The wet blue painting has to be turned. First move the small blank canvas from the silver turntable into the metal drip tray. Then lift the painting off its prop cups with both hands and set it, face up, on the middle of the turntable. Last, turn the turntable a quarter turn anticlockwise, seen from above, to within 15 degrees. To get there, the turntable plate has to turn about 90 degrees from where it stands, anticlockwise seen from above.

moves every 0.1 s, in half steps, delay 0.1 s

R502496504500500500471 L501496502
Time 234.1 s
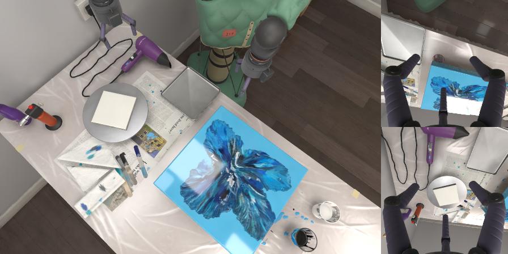C571 R440653385500600500600500508102e474553457 L554673352500600500600500509102e597571417

R500496511502498499500
R499494522503494497500
R497504546506488493500
R493518576510480489500
R492550594515474484500
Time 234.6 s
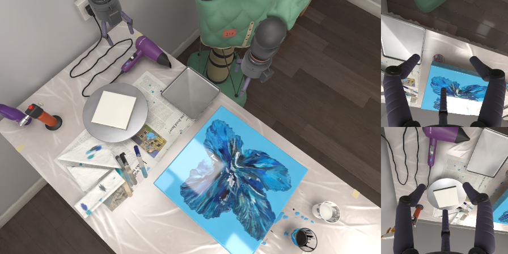C571 R439653389502600502599497512075e474553458 L554673352500600500600500509102e597571417

R491582596515474484500
R492612583513476485500
R493630567510482489500
R495638553509486491500
R499640540506490495500 L503498503
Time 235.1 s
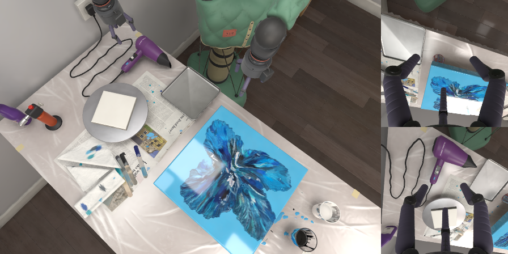C571 R437673406512599512595485528073e469556456 L554673352500600500600500509102e597571417

R500632529505492496500
R501620522
R500606515
R501594513500498500500
R501576508
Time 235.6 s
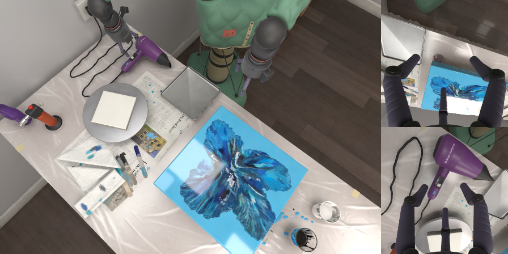C571 R437699411514598516593482531073e458568446 L554673352500600500600500509102e597571417

R501554506
R500532504
R502514504
hold
L501496502
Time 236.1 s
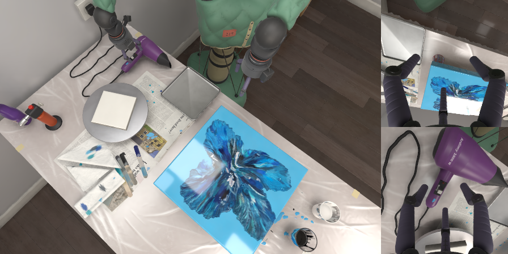C571 R436709412514598516593482532073e453575442 L554673352500600500600500509102e597571417

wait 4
R502494504
R503492503
hold
hold
hold
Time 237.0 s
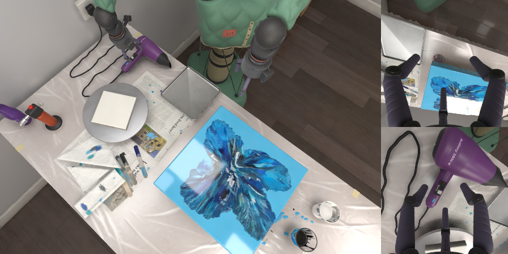C571 R437708412514598516593482532073e454575442 L554673352500600500600500509102e597571417

hold
R501508502
R501522502501498502500
R501546502
R501562502501496502500
R501570502
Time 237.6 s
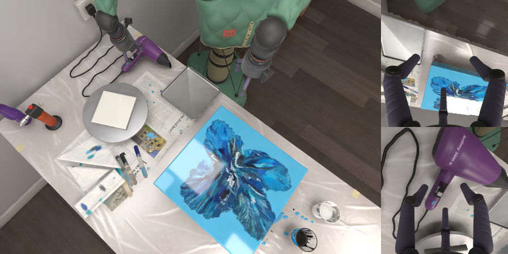C571 R437713412513598516593482532073e453577441 L554673352500600500600500509102e597571417

R501566502
R501550502
R501530502
R501514502
hold
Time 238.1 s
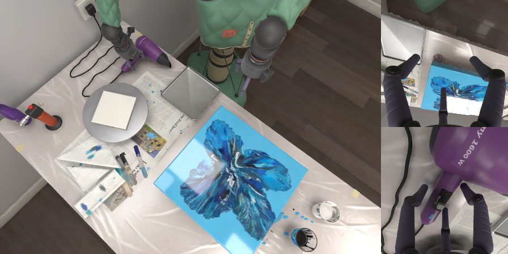C571 R437725412513598517593482533073e448586436 L554673352500600500600500509102e597571417

hold
R503496501500500500460
R503496501500500500460
R503496501500500500460
hold
hold
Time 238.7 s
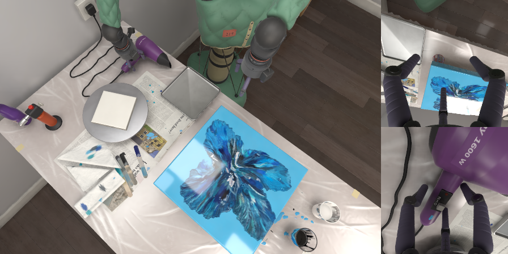C571 R437725412513598517593482533070e448587436 L554673352500600500600500509102e597571417

R501496502500500500466
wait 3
R500492504
R499488507
R491484519500504500500
R482482532500508500500
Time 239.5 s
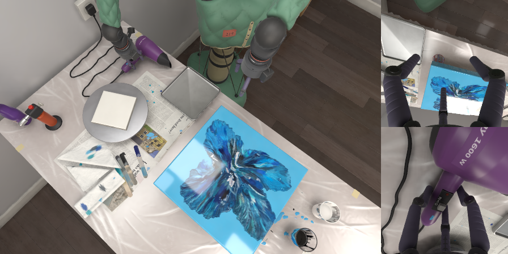C571 R436725412512598516593483533054e448586436 L554673352500600500600500509102e597571417

R470484549499512498500
R459484560501514497500
R454488567503516497500
R454492567503516497500
R459498560502514499500
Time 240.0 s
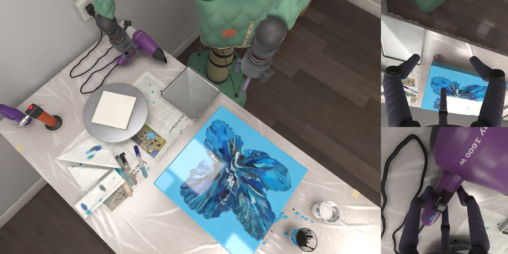C571 R430723421514598515595483526054e446584443 L554673352500600500600500509102e597571417

R470504549502512499500
R482506532
R492508517
R499504507
hold
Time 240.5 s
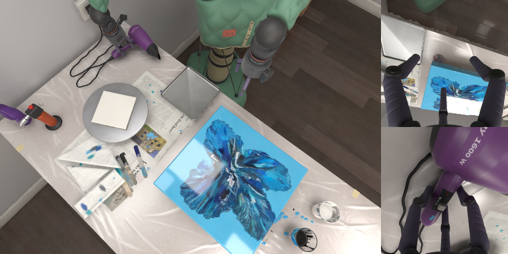C571 R424724430514598514597483519054e443585447 L554673352500600500600500509102e597571417

hold
R501494502502500499500
hold
hold
hold
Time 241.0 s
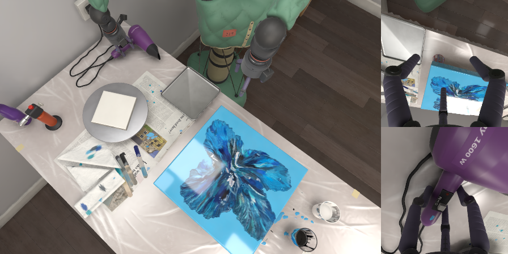C571 R424724430515598513597483519054e443585447 L553673352500600500600500509102e597571417

hold
hold
hold
hold
R501494502
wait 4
R503496501500500500513 L489498501502494504468
L471498500505488506500
R503488503502502499500 L441498496515472513500
R502476504502502499514 L413498493523458521500
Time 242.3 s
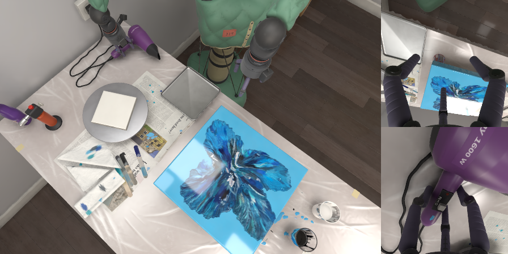C571 R424724430514598513597483520056e443585447 L552673352499600501599501511102e596571416

R500446500501504497500 L393498492529444526500
R498416490500508496500 L383500489532436532500
R495388469502520490500 L379498489535432533500
R491378447503536483500 L378500487535430534500
R484386422505556473500 L375502486535430534500
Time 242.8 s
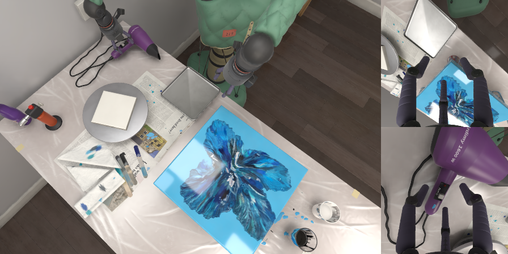C571 R423713428517598513597481515070e447578449 L531674350479596516587511548070e588581409

R479398402506574464500 L374502485535430534500
R476416390508584459500 L374504485535430534500
R476432384507588457500 L374504485535430534500
R475446382509588456500 L376506484535428534500
R474458380507590457500 L376508484535428534500
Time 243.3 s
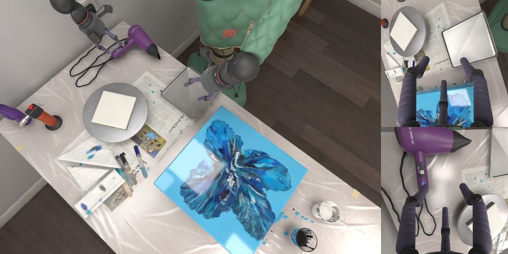C571 R419694409542591503586461468070e445579446 L506675347449583521551510585070e581592403

R474466380507590457500 L378510483535428534500
R471474379507590457500 L378514483535428534500
R471482379507590457500 L377516481534428535500
R469488378507590457500 L377520481533430533500
R469496378507592457500 L376528479535430533500
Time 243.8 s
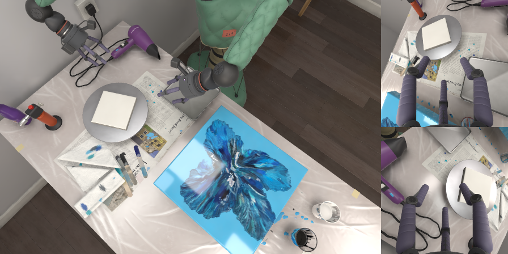C571 R414687387560577478543446428070e437592441 L483677343426566510508494600070e574600402

R467502379507592457500 L379534480535430533500
R467514379507592457500 L383542481535430533500
R465522380508590459500 L391550482531434530500
R467532388507582462500 L407556485524448524500
R470540400506568469500 L424558488517460519500
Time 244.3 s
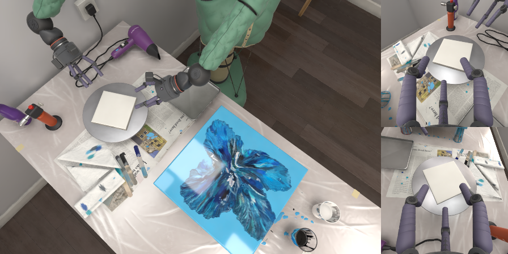C571 R406688359554560442470449419070e434603437 L455685338414547482463465586070e560612405

R478538427503548479500 L448546493509476511500
R485532452501530488500 L469534499
R493518475 L487516500
hold
hold
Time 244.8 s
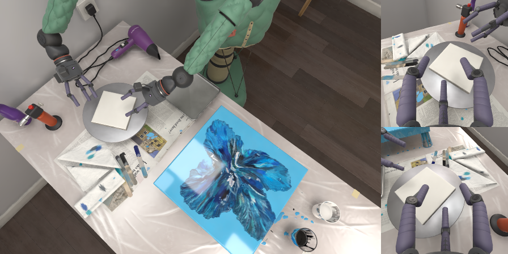C571 R401695344542555427439458433070e434610432 L443694336414542470452455575070e551626408

hold
L502498505
R502496504
hold
R502496504
hold
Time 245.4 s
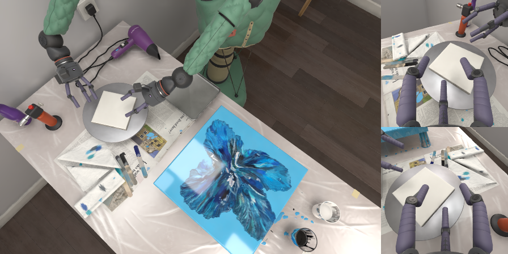C571 R401696344541555427438458434070e434611432 L443695336414542470452455575070e551627408

L505492506
hold
L505492506
hold
hold
hold
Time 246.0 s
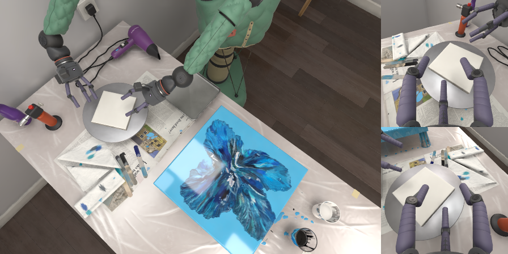C571 R401696344541555427438458434070e434611432 L443695337414542470452455575070e551626409

R504502500 L501502502
R505510498 L496510502
R509524496 L492526501
R511536495 L487540501
R515538495 L484540503
R518534496 L482534504500498500500
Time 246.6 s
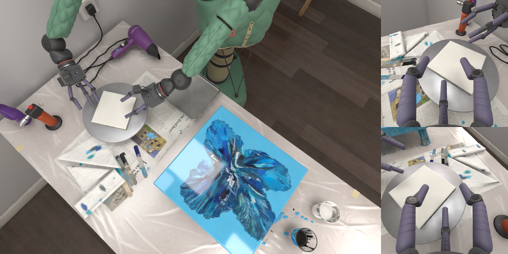C571 R402700343541555427438458434070e434613431 L442699336414542470452455575070e550630409

R520518495 L483520506
R523508498 L484508507
R519492498 L488492508
R517482499 L489480509
R517468499 L490466511
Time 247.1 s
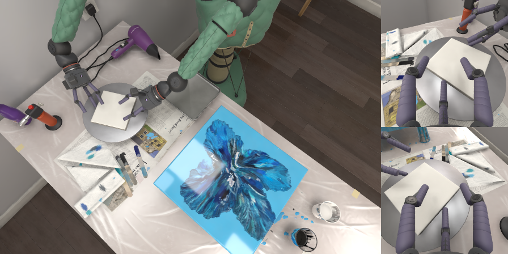C571 R404704342540555427438457434072e434615430 L439703336415543469450455574071e547636409

R515460500 L491454509
R517462499 L493456510
R517470499 L493466510
L493478510
hold
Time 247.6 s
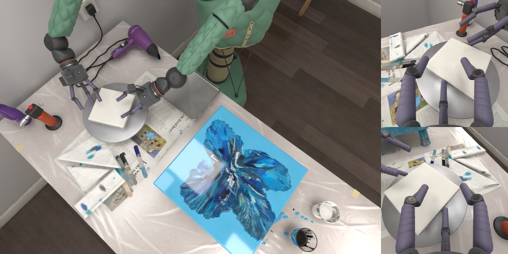C571 R404697342539556427439457434072e435609431 L438697336416544469450456574072e547631409

hold
hold
R525496502499500494500 L503492512501502506500
R536498508499502494500 L514492516501504506500
R561498518499504494500 L537494523501506506500
R584500530499506494500 L557496529502508504500
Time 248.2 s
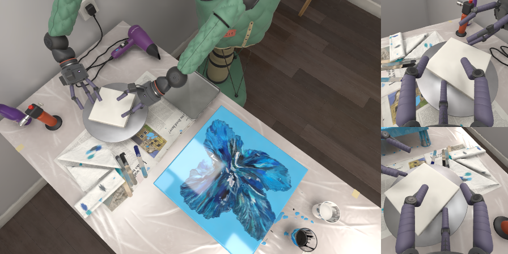C571 R405697343539556427438457434072e436608431 L439697337415544469450456575072e548629409

R606500540499510494500 L581498538502512504500
R622502546499512494500 L594496543502514504500
R631502550499512494500 L604498545501514506500
R634504553499512494500 L605498547501514506500
R634504553499512494500 L605500547502516505500
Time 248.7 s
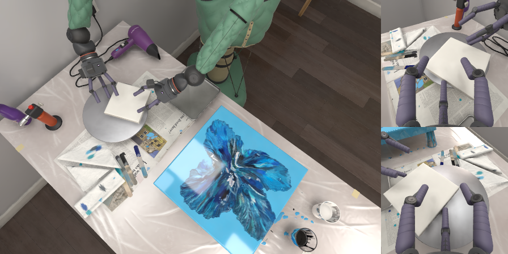C571 R423697350533556424434457439072e441594436 L456697342414544475455456578072e560618407

R634504553499512494500 L605500547502516504500
R634504553499512494500 L606500549502516504500
R634504553498512495500e530472508 L606502549502516504500
R634504553498512495500 L606500549502516505500
R634502553498512495500 L606502549502516505500
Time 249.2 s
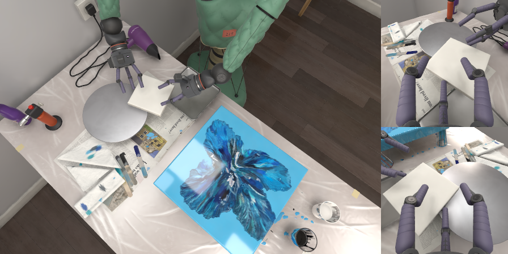C571 R446698361526556421428456446072e449584441 L479698350412544483463456582072e576609406

R634502553499512494500 L604502549502516505500
R634502553499512494500 L605502551502516504500
R631504552499512494500 L602504550504516505500
R626508550498510495500 L597506548504514505500
R609518542498510495500 L582520544504512505500
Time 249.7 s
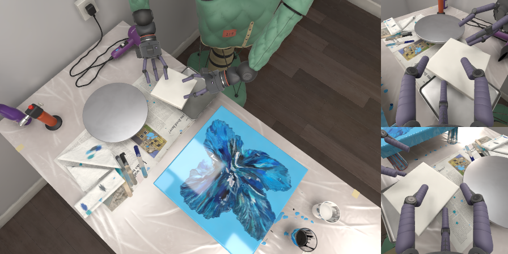C571 R471699372518556419423457453072e457580442 L502698358411544492471457585072e593604405

R590530534 L564532539504510505500
R565546521498504495500 L538550531504508505500
R543560511498502495500 L517562523
R526564504 L502568519
R518562501 L494564516
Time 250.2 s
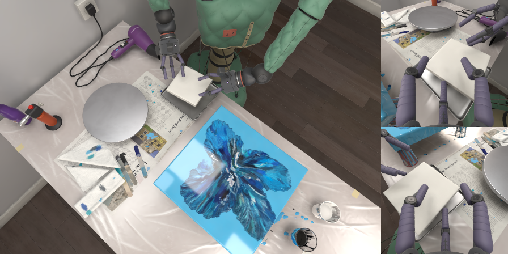C571 R485705378514556418421457457072e460587439 L516704362410544497475456586073e602607404

R513550499 L492552517
R513538499 L491538515502502505500
R513524499 L491526515
R513512499 L491516513
hold
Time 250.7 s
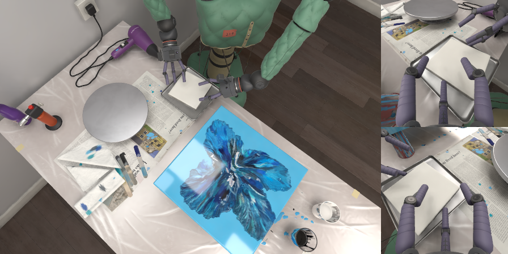C571 R486717379514556418421457457072e456598435 L517715362410544497476456587072e602615401

R513502499
hold
hold
hold
hold
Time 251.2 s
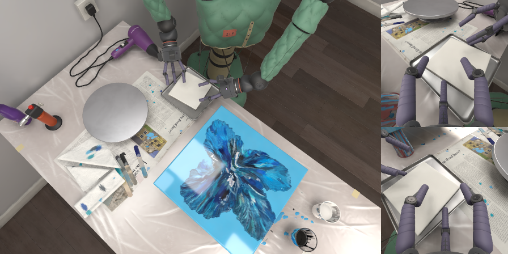C571 R486717379514556418421457457071e456599434 L517716362410544497476456587072e602616401

R507498501 L494500511
R503498503 L500498509
R500496504 L503498507
R496494506 L504494505
R495488504 L506486504
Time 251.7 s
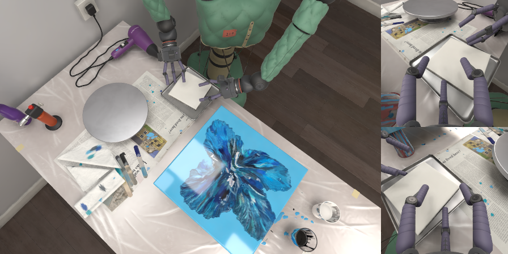C571 R486717379515555418420458457070e456599435 L517716363410543498477456587070e602617401

R495476502499500498510 L508472499501500502510
R496454495 L516442491499500498500
R495430485498500501500 L523410483497500497500
R492408464495500502500 L537382470493502490500
R490396445493500503500 L548366461489504485500
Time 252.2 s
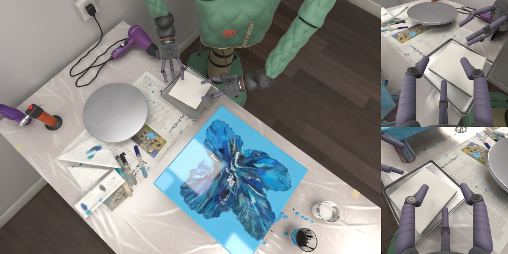C571 R485710378515554418420458457076e457594437 L520707361410543498477456587075e604611402

R488394424491500504500 L561364446483504477500
R485398410489500505500 L572370436478504471500
R482408398488500503500 L585382426473504464500
R481418390486500504500 L594392418471506460500
R480428384485500505500 L601404408468506458500
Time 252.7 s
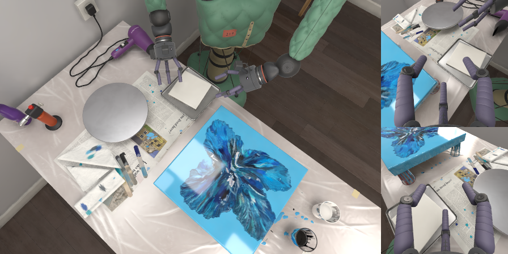C571 R482690361514549414421453460080e465578440 L533682349419559493473473592080e611588410

R481436381485500507500 L609416402467506456500
R481444377484500507500 L613430396465506452500
R480450373483500506500 L620442393464506450500
R480460373483500506500 L621454390463508449500
R478466369483500506500 L625466388461508448500
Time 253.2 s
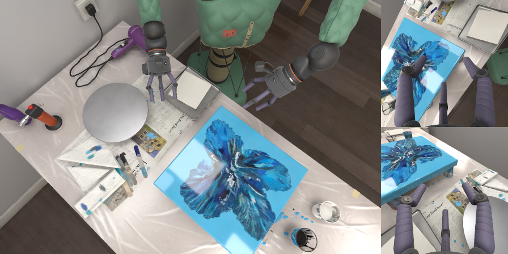C571 R477679336512541409423446465080e468577434 L555666328441578480473505596080e615578414

R478472369484500507500 L626478386461508448500
R480478369484500507500 L628488385460506446500
R478484369484502507500 L630498384461506448500
R478490369484502507500 L629510387461506448500
R477494368484502507500 L627522387461506448500
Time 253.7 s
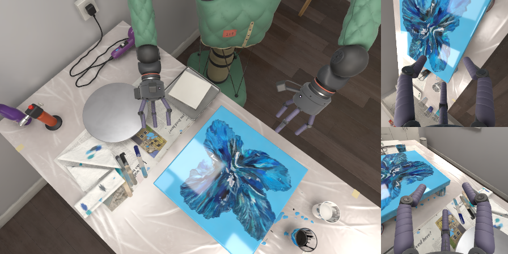C571 R473675308511531405426439472080e469585421 L580663304469586460486538591080e617580411

R477500368484500507500 L625536388462506449500
R477506368483500506500 L620548393462506449500
R478514369485500505500 L616562397463506453500
R479524376485500507500 L603574407468506458500
R479530382485502507500 L591584419473504464500
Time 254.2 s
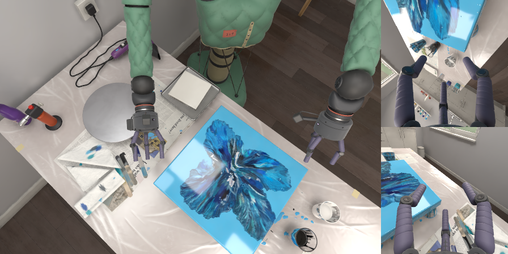C571 R468675283510522403428434478080e470601406 L603670284494580440505560580080e618592403

R482536398487502506500 L572586436479504474500
R486538416491502504500 L556582455487502482500
R491532442 L538566472
R495524465 L524548485496500495500
R497514484 L513526494
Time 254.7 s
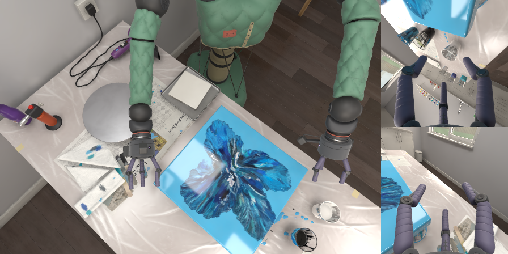C571 R465683261509515401430430483080e473623394 L618687270506571430519568571080e619611395

R498504496
hold
hold
L500500504
hold
hold
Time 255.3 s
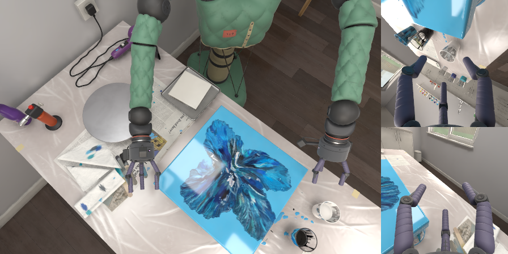C571 R464684260509514401431430484080e474627392 L619690269506571430519568570080e619615394

hold
L500498504
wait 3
R505504502 L496504502
R510512502 L494514501
R516528501 L488530497
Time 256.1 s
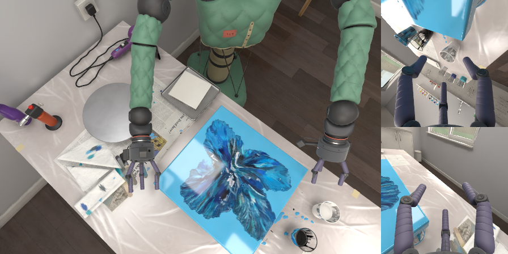C571 R464685260509514401431430484080e474627392 L618690269506571430519568570080e619615394

R523538503497498499500 L483540497
R528540503 L479542497
R528536505 L475536498
R528522505 L476524500
R529512506 L474512501
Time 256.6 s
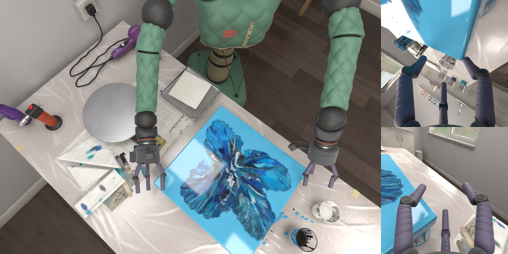C571 R468693260509513401430430484080e476634391 L614698267506571430520568571080e616622392

R528502505 L477502502
R527496505 L477498502
R524488504 L477490504
R527480505 L475482503
R527466505 L476466504
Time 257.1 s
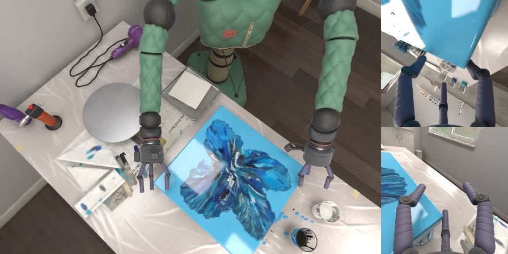C571 R471694260508513401431429485082e478634391 L612700267507571430521568571081e614624392

R527458505 L477452504
R527460505 L480454505
R528468503 L479462503
hold
L479486503
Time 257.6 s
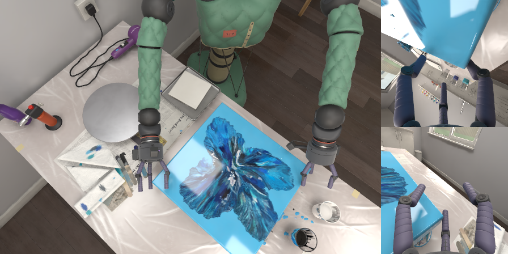C571 R471687260508513401433428485082e477628392 L611693267507571430522568570082e614620393

R526494504
hold
hold
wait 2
R518498510501500493500 L472490506
R506498519e495492498 L461490511499498507500
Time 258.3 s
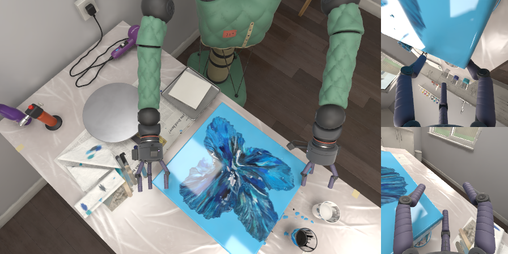C571 R471686260508513401433428485082e477627392 L611693267507571430523567570082e614619393

R484498538501502493500 L439490521499500507500
R461498555501504493500 L417492529499502507500
R441498573501506493500 L395492539501504506500e460478509
R426498584500508491500 L379492544501506506500
R418500590500508491500 L372492547499506507500
